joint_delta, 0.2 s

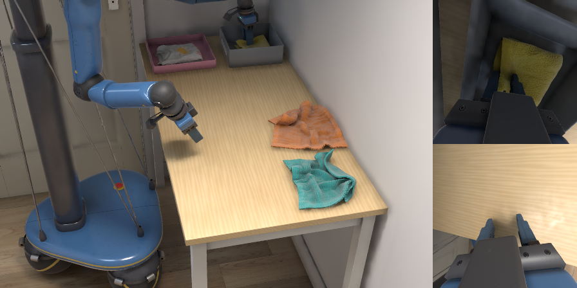R joints 47 -14 125 33 -106 -51, 348 -334 80, 41 32 -85, 30 -93 -21, 50. L joints 11 44 42 1 -81 -4, 686 331 38, 10 0 -100, 12 -99 1, 28. Torso joints 667. Base. Camera 147 -1751 1093, 15 79 -60, 98 -19 0

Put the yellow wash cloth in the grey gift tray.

L508500512500488493508 B500500500
